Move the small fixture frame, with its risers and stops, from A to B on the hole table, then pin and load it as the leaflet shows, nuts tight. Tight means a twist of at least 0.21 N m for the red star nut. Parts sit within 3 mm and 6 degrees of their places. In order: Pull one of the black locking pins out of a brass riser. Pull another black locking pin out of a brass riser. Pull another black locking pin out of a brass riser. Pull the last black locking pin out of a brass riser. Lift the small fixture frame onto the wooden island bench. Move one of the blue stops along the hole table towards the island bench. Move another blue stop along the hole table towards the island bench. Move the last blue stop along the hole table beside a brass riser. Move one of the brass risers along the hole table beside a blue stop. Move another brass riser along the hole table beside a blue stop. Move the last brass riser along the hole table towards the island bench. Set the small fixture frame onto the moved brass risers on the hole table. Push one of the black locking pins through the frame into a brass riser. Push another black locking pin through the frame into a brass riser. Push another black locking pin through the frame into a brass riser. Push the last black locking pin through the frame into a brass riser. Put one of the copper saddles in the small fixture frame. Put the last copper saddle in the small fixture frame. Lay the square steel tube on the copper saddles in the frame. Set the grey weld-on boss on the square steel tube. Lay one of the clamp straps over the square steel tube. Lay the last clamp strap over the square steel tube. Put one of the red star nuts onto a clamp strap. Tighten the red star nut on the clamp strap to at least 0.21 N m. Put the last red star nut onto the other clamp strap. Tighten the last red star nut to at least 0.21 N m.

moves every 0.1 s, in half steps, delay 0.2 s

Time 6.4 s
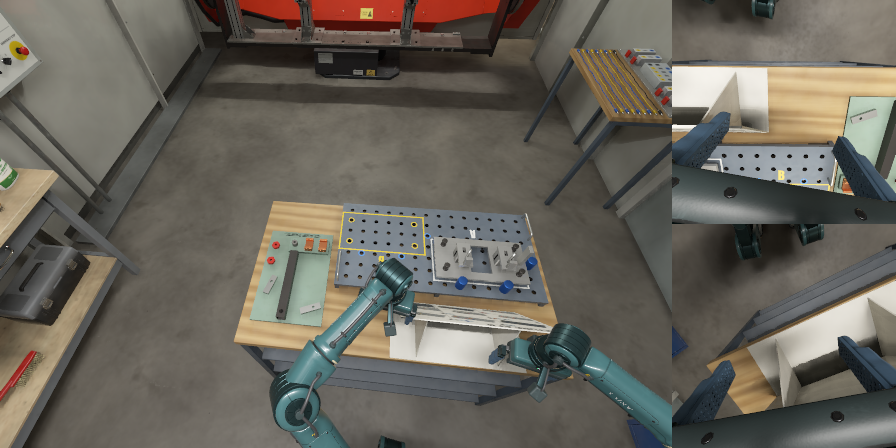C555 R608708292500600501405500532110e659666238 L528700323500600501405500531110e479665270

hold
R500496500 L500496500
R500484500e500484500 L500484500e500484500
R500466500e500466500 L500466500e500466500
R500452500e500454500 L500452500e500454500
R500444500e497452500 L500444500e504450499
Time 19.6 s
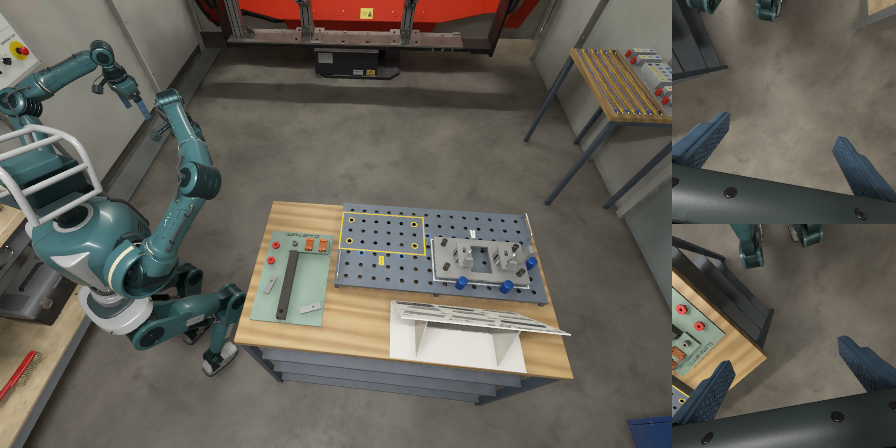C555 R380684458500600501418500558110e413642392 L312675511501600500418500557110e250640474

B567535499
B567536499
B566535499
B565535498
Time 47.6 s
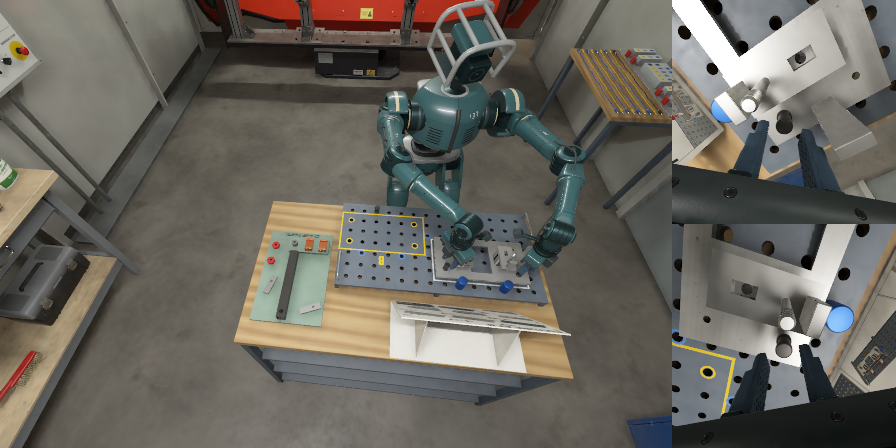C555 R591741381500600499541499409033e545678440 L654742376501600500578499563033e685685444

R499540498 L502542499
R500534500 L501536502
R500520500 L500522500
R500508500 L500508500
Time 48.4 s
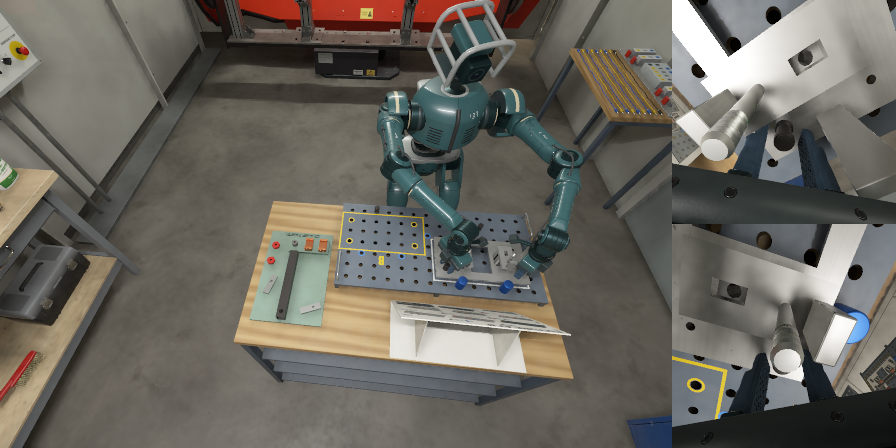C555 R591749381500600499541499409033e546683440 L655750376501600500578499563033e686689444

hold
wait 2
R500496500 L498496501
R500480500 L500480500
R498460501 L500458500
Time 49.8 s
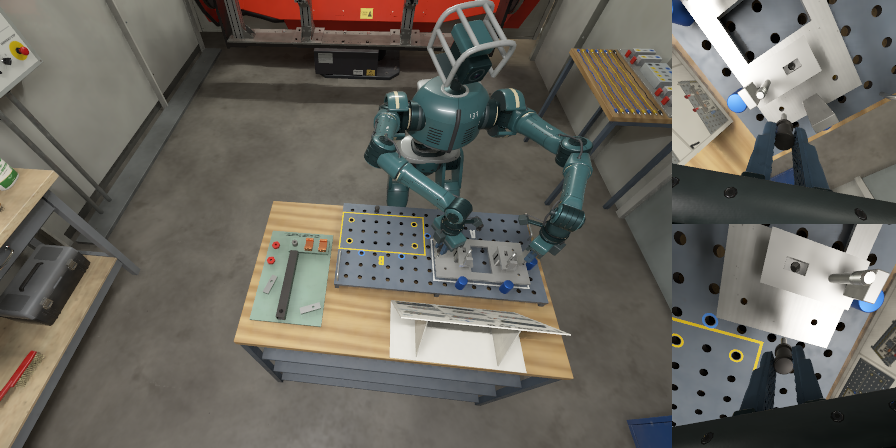C555 R583736393500600498541498409019e529670445 L652725380501600500578500563019e687675446

R439500595 L444514591
R438502593e421488555 L444530591
R441504591 L447540588
R441504591 L448546587
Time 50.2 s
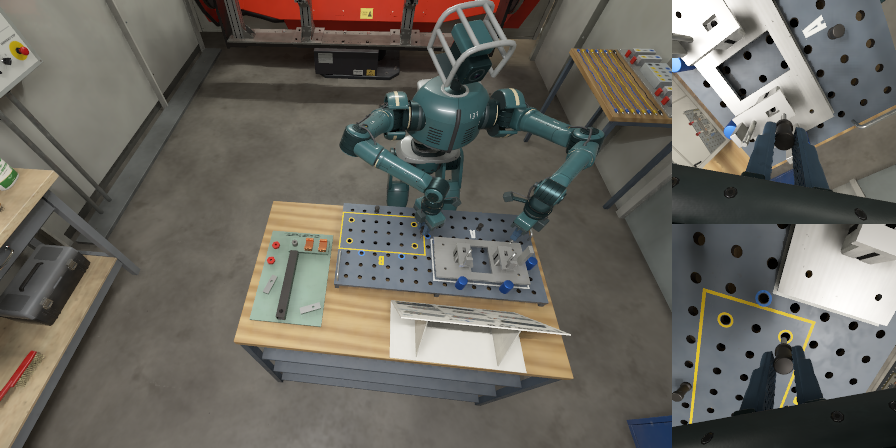C555 R571735413500600498541498409019e510667454 L642720397501600499578500563019e694671450

R441508594 L449548584e503504500
R440510592 L450552583
R443516587 L452554579
R451522577 L458554568
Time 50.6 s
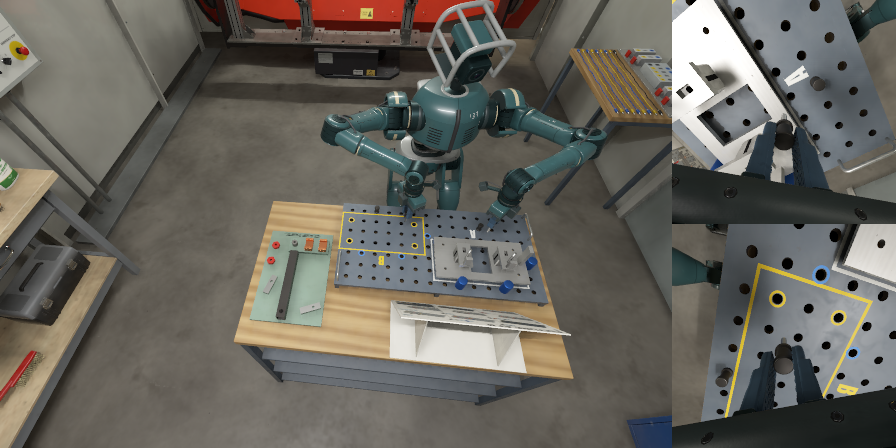C555 R559736432500600498541498409019e494667467 L631729414501600499577500563019e697672451

R466528553 L473550545
R481530530e483514523 L486544523
R494532511 L495536507
R497528503 L500528500
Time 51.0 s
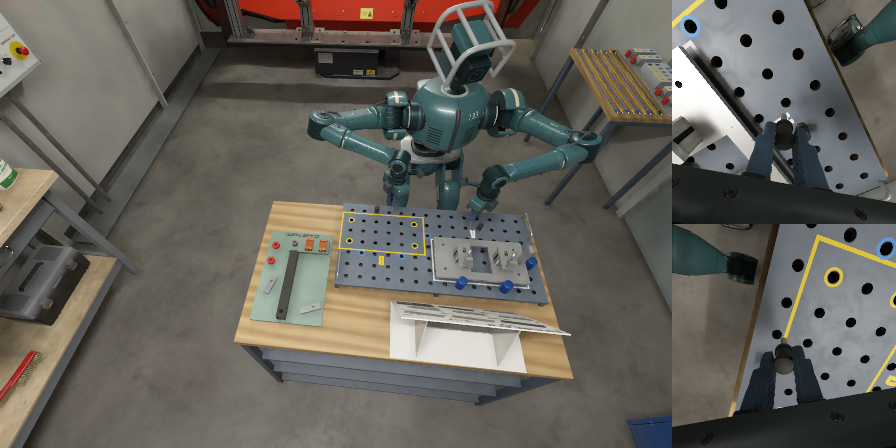C555 R549741447500600499541499409019e483673480 L623740428501600499578500563019e694675449

R500518500 L500516500
L500506500
hold
hold
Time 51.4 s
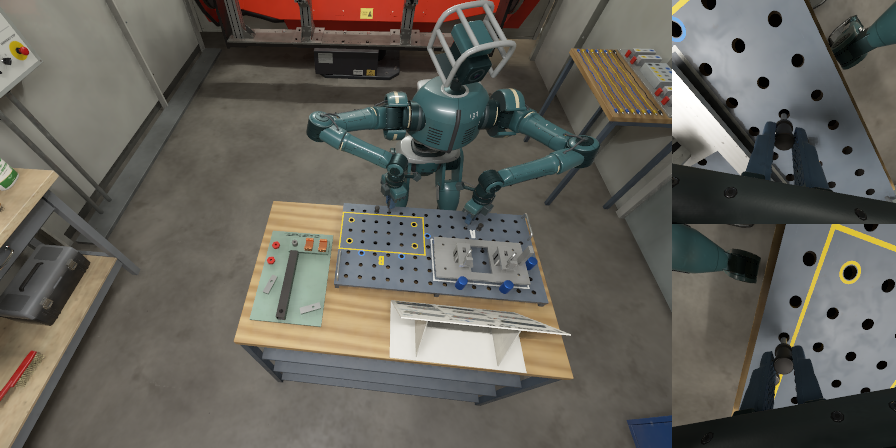C555 R548746449500600499541499409019e482675480 L622746429501600500578500563019e694678448

R500504500 L500502500
R500508500 L502506499
R500512500 L503510500
R500512500 L501514502
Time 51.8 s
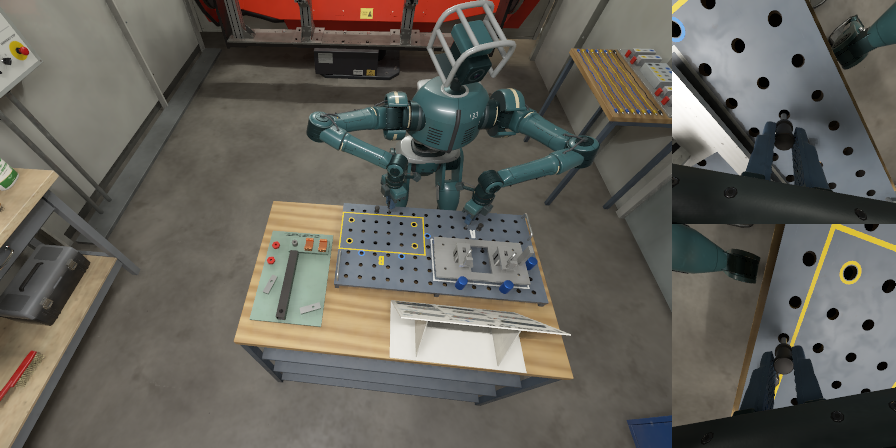C555 R548747449500600499541499409019e482675480 L622747429501600500578500563019e694678448

R500518500 L498518501
R500522500 L500522500
R500524500 L500524500
R500524500 L500526500
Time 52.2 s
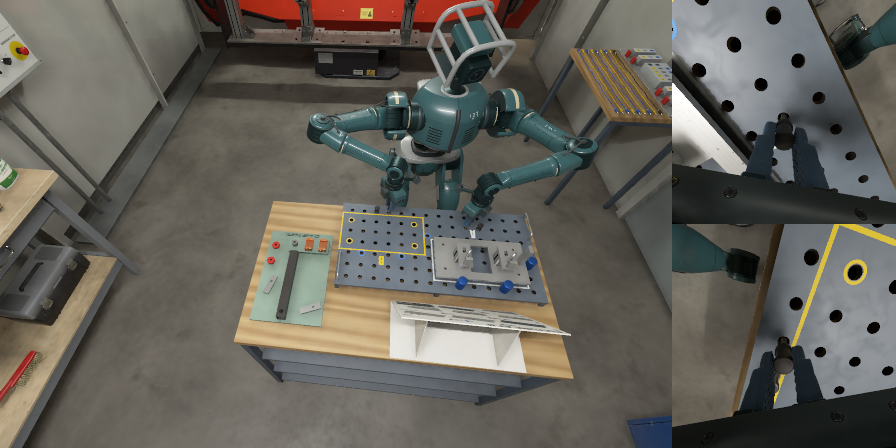C555 R548750449500600499541499409019e483676479 L622750429501600500578500563019e694680448

R498524501e499520496 L500524500
R500520500e499522496 L500520500
R500512500 L500512500
R500504500
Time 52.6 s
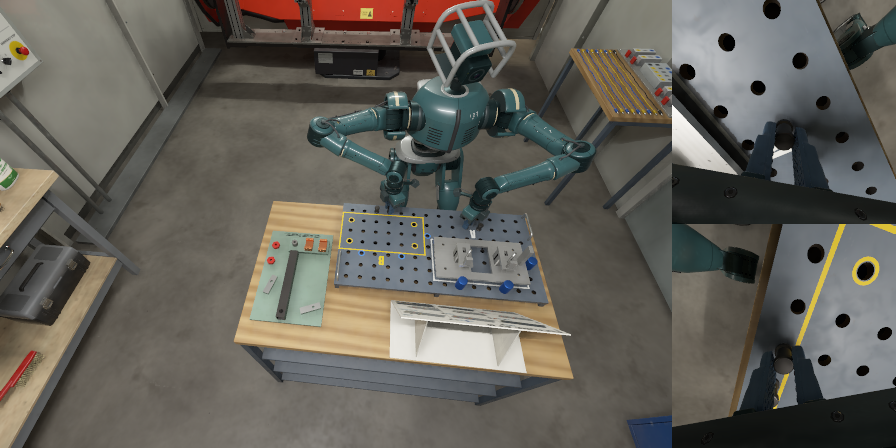C555 R548755449500600499541499409019e483678478 L623755429501600500578500563019e693683447

hold
hold
R500502500500500500511 L500504500500500500511
hold
L500502500
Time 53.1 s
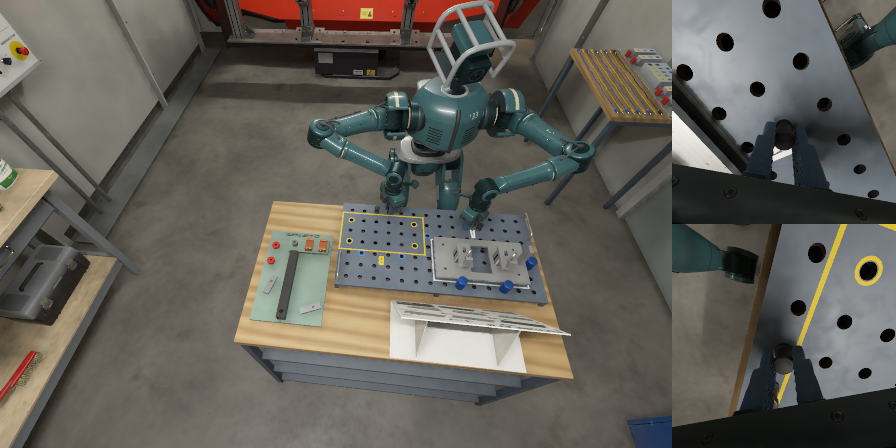C555 R548756449500600499541499409019e483680478 L622756429501600499578500563019e693683447

hold
R500486500 L500486500
R502462499500502500500 L503464497e501474504
R517446483500518500505 L512442487500492500503
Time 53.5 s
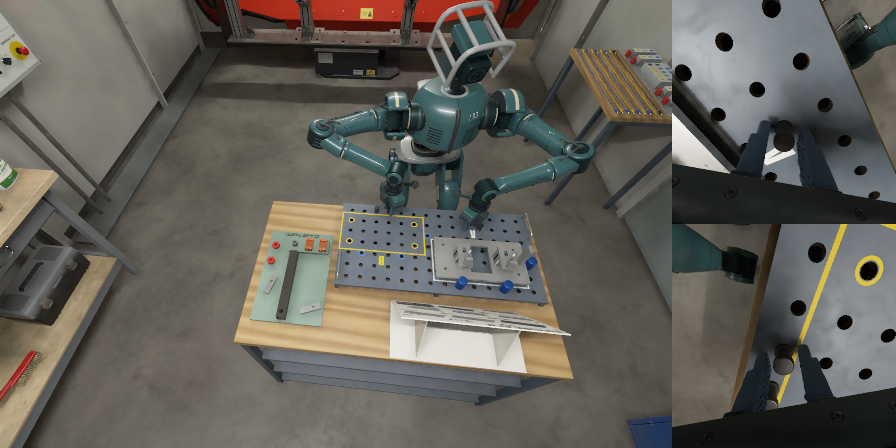C555 R548756449500600499541499409030e483680478 L622757429501600499578500563030e693684447

R540446460500542500500 L526428469500482500500
R562456441500564500505 L540432452500474500504
R574468430500576500500 L552446441500470500500
R580476425500582500505e585464424 L558456436500466500503
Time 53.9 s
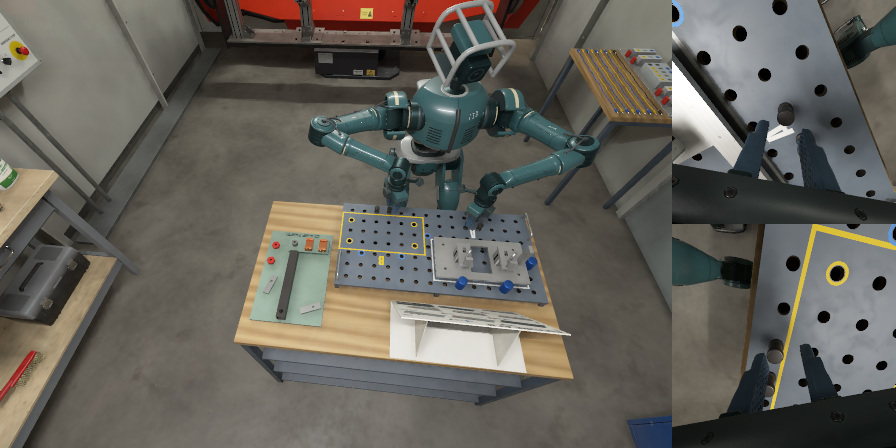C555 R552747445500600499528499404035e485675475 L625746426501600499574500568033e695678449

R581478422500582500500e587468432 L557462435500464500500
R582476421499582498505e589474441 L557462435500464500503
R581476422499584498500e590478448 L557462435500464500500
R581478422499584498505 L559464433499464498503
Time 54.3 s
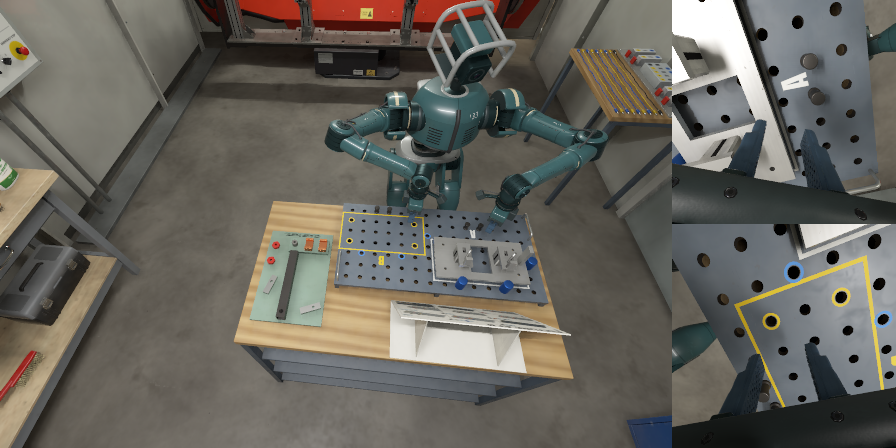C555 R568741429499600499472499404045e502668460 L636736413500600500556500583038e700675452

R581480422500584500500 L559468433499464498500
R579482423500582500506 L556472436500466500503
R581482422497584500500 L557476437500466500500
R576488426497580500504 L548490448499470498500
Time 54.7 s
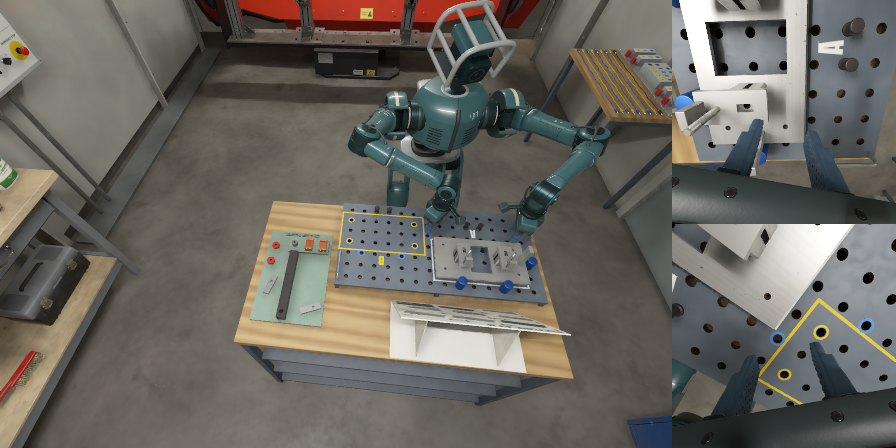C555 R585736413500600500422500437055e521665449 L648728400501600500532500595044e701673453

R572494430497574500500 L532510464499480498500
R558504442500562500500 L517518480499490498500
R537518463500540500500
R517520480497522500500
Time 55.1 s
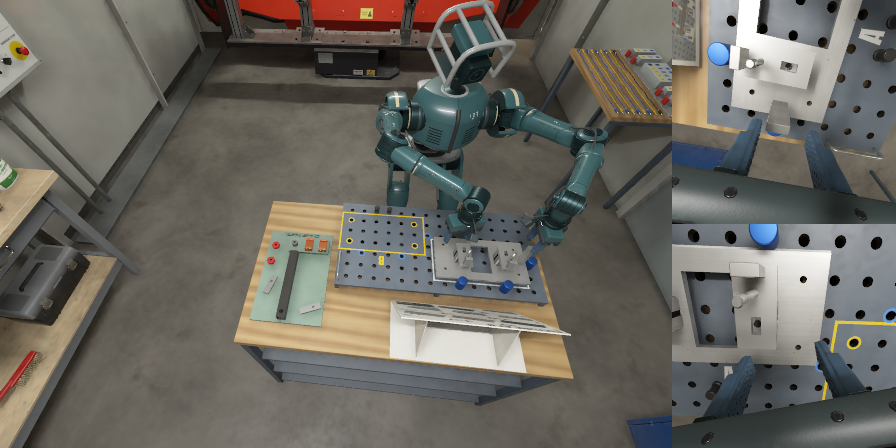C555 R601733398500600499400500490065e543667444 L658726389501600500512500599047e699674452

R505512490497508500500
hold
hold
hold
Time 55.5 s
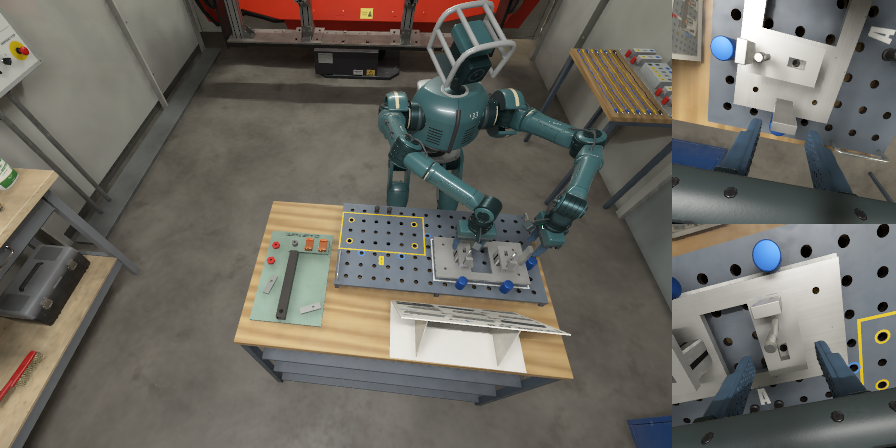C555 R606736392500600499401500511065e551670442 L659727388501600500511500599047e699674452

R500516500 L499514498
R501534502 L499528498
R501546502 L500540500
R500546500 L502540499
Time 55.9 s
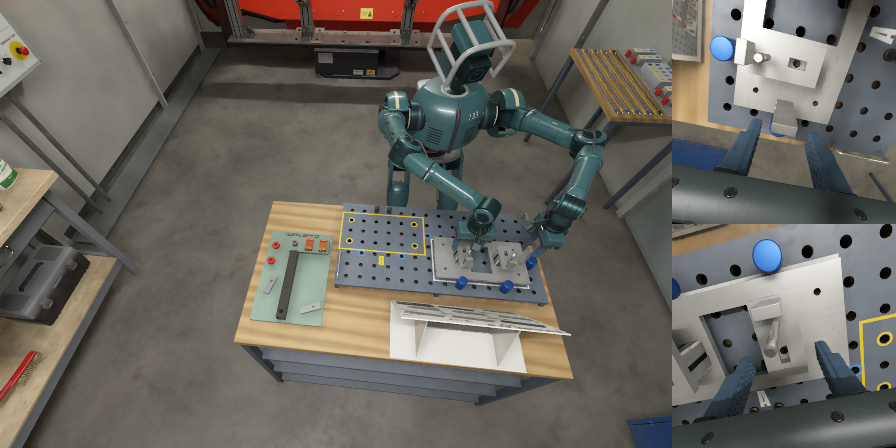C555 R606738392500600499401500510065e551671442 L659729388501600499511500599047e699675452

R498542501 L500538500
R500536500 L500530500
R500522500 L500518500
hold
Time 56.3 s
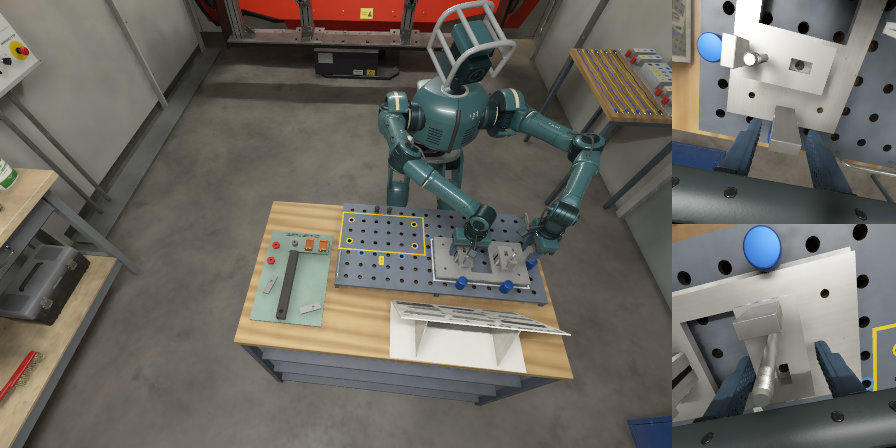C555 R606747392500600499400500510065e551675441 L659737388501600500511500599047e699678451

L500500500
R500500500500500500460 L500500500500500500460
R500500500500500500460 L500500500500498500460
R500500500500500500460 L500500500500498500460
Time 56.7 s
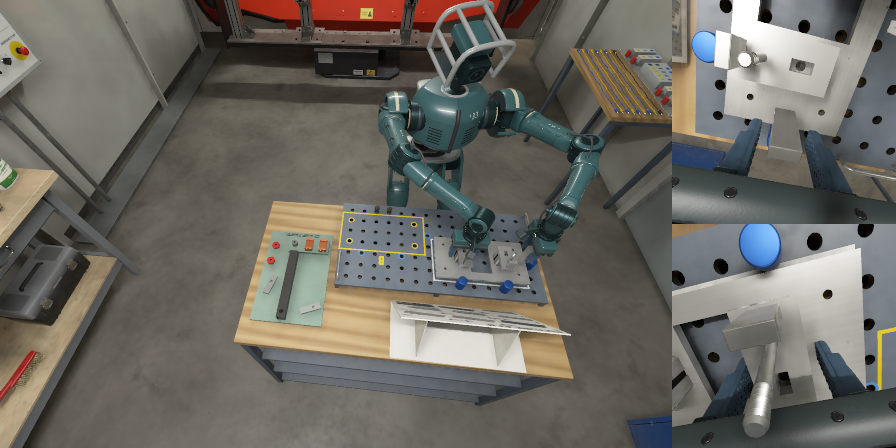C555 R606749392500600499400500510064e552677441 L659738388501600500511500599047e700679451

R500500500500500500460 L500500500500500500465
R500498500500500500460 L500500500
R500498500500500500490
R500498500500500500490 L500498500
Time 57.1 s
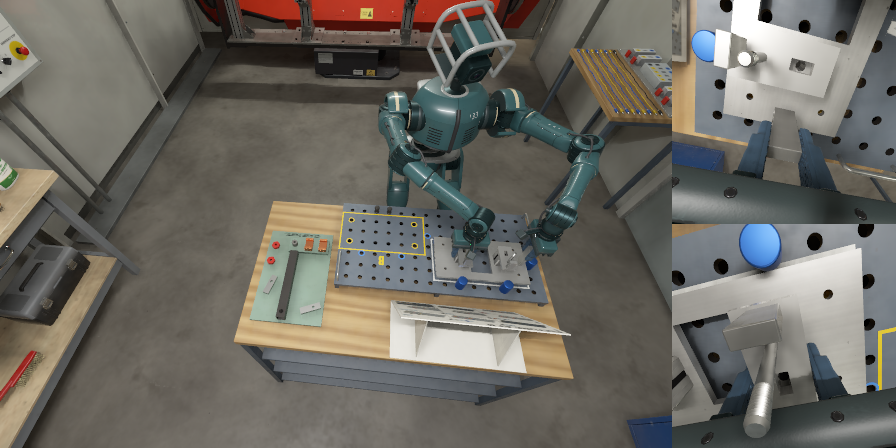C555 R606749392500600499400500510045e552677441 L659739388501600500510500600028e700679451

R498492501500500500490 L500492500e498490501
R498482501 L498484501
R497472503 L497474503
R495462504 L497464505
R495454507 L497456505
R495442507 L495446507
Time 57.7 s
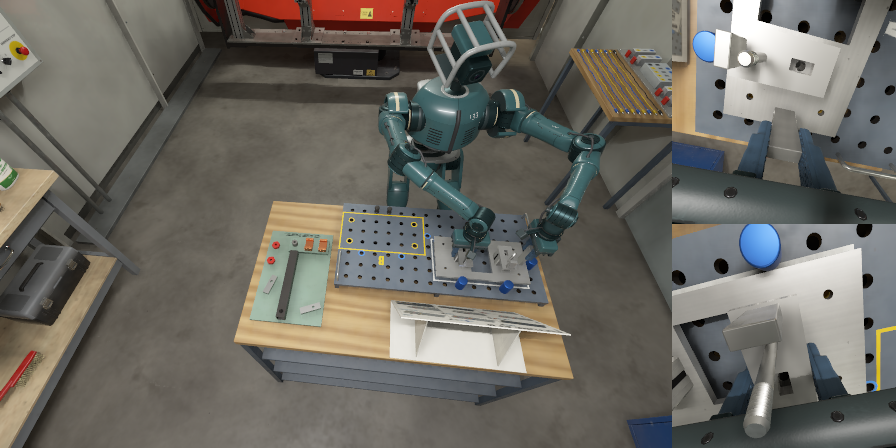C555 R606748392500600499400500510045e551676441 L659737388501600500510500600028e699678451

R494444505 L495446507
R494454505 L495456507
R497474505 L498476504
R500486503
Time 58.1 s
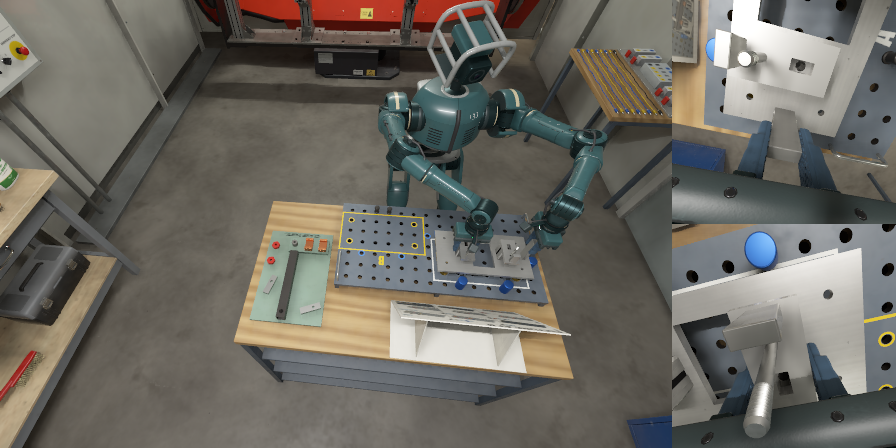C555 R605739393500600499400500510045e549671442 L658728389501600500510500600028e699674452

L501494502
hold
hold
R498492501
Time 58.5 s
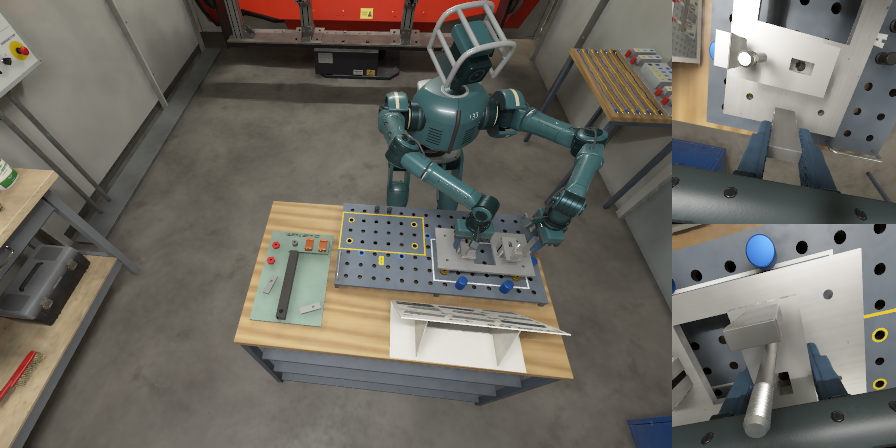C555 R605736394500600499401500510045e549670442 L658726389501600500510500599028e699673452

L500494503
R497490503 L498492504
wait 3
L501494502
B500497494
B500491484
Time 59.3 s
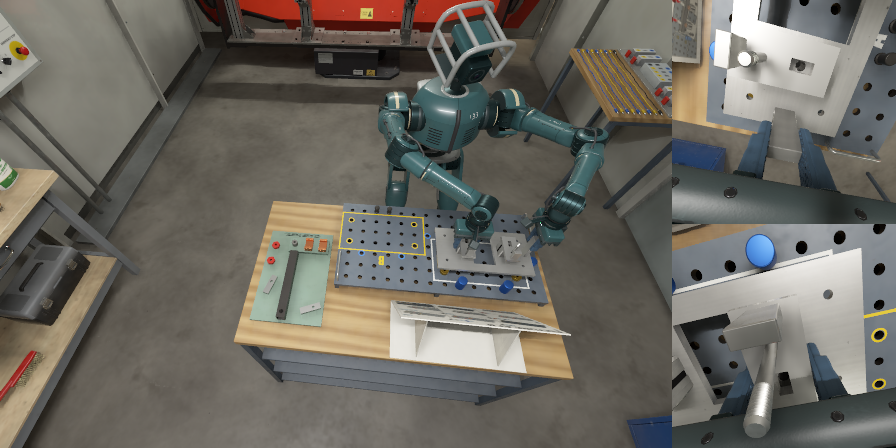C555 R605736394500600499400500510045e548670442 L657725389501600500510500600028e699673452

B501484473
B501478462
B501473453
B501469445
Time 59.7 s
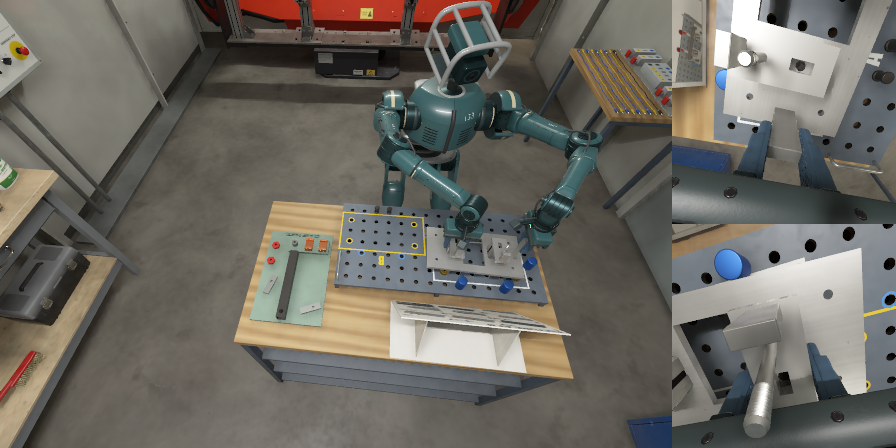C555 R593736394500600499401500515045e542670445 L645725387501600500515500599028e693673448

B501466440
B500464437
B500464436
B500464437
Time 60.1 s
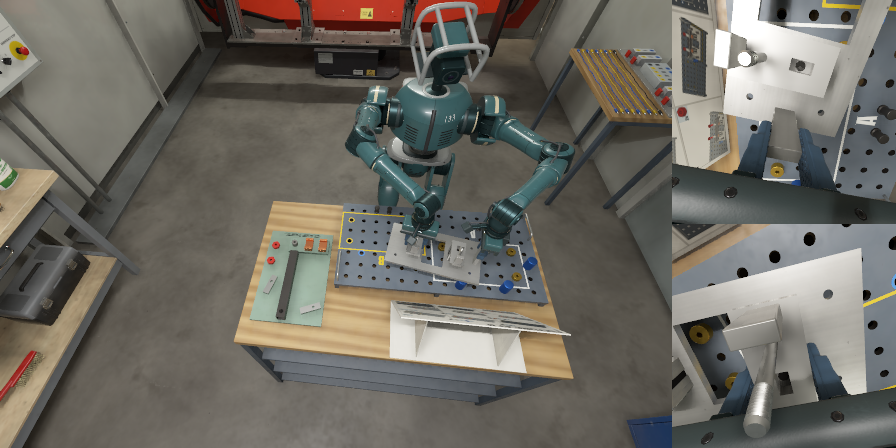C555 R558736397500600499405500531045e517670455 L608726382501600500531500595028e666673436

B501466440
B501469446
B501474454
B500479463
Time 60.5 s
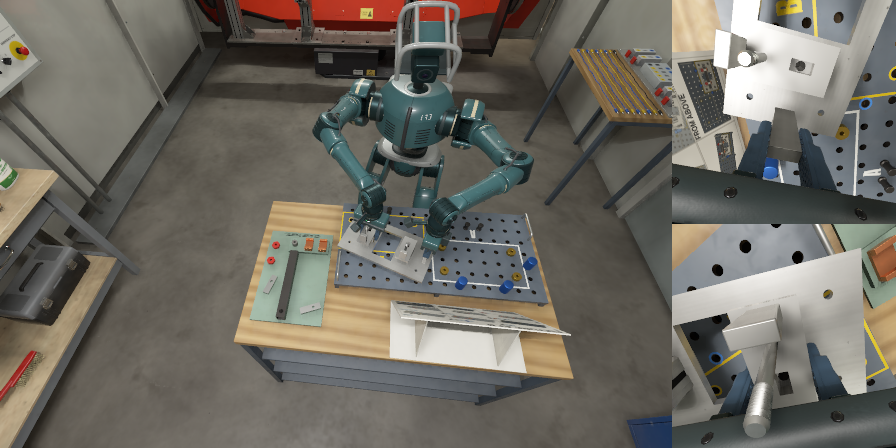C555 R520736408500600499412500548045e490670473 L567725384501600500548500588028e633673426

B500485473
B500492485
hold
hold
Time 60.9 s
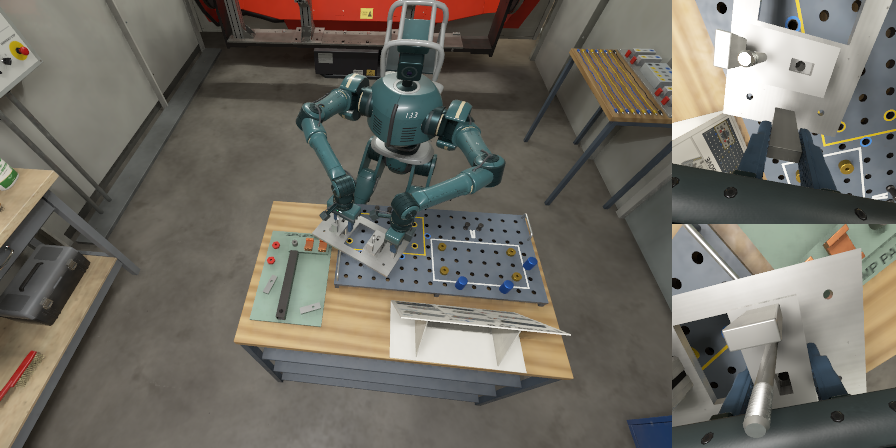C555 R500736418500600499417500556045e475670486 L544725389501600499556500583028e612673424

hold
hold
hold
R483482514500496500500 L487484519500496500500
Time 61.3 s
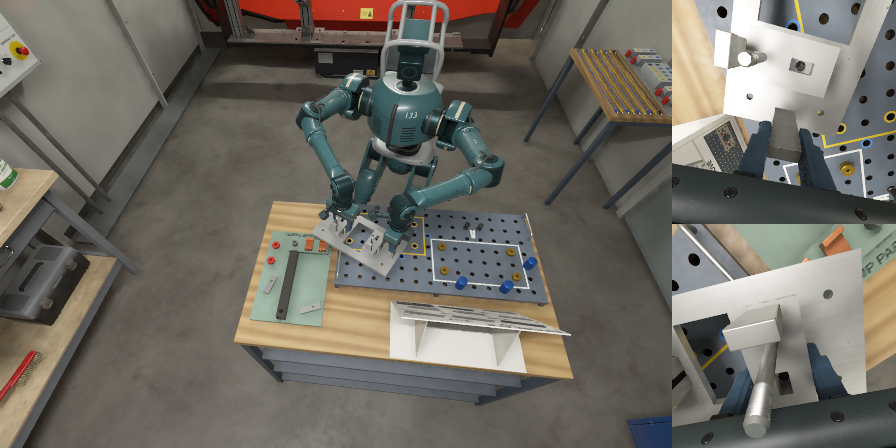C555 R500736418499600499417500556045e474670487 L544726388501600500556500583028e611673424

R464474526500492500500 L472476541500492500500
R439476540498486501500 L453476562498486501500
R426486549500482500500 L442488577498482501500
R421496553500482500500 L438500581500482500500
